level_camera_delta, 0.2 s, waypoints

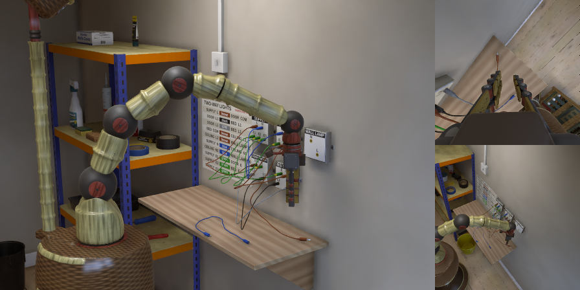R 261 681 1956, 3 100 -1, -20 0 -98, 29. Base. Camera 854, 0 24 97, 100 0 0

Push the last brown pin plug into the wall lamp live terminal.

R504564505500502499500 B500500500
